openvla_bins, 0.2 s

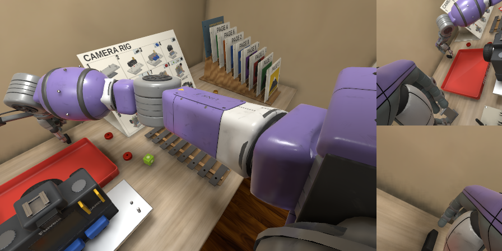R -429 26 533, 0 73 68, -66 -51 55, 32, tips 15 14 124, 15 79 125, 6 44 74, -10 40 66. L -394 162 -6, 0 73 68, 18 67 -72, 14, tips 15 -32 124, 23 -61 126, 7 -62 125, -10 -40 66. Base. Head -50 43. Camera 434, 0 -73 -68

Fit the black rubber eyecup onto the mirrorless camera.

127 129 129 128 127 127 86 128 128 128 128 128 128 128 128 128 128 128 128 128 128 128 128 128 128 38 128 128 128 128 128 128 128 128 128 128 128 128 128 128 128 128 128
